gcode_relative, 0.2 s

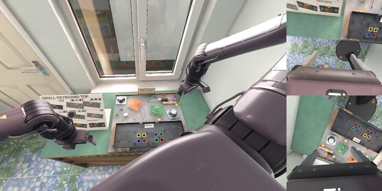R 323 -479 324, 0 0 -100, 0 100 0, 110. L 404 123 285, 0 0 -100, -50 -86 0, 110. Base. Head -33 51. Camera 119 -44 843, 52 -34 -78, -55 -84 0

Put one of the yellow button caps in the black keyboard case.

T1 G91 G1 X-2.0 Y-2.4 Z-1.0 A0.4 B-0.2 C-1.0 S110.0
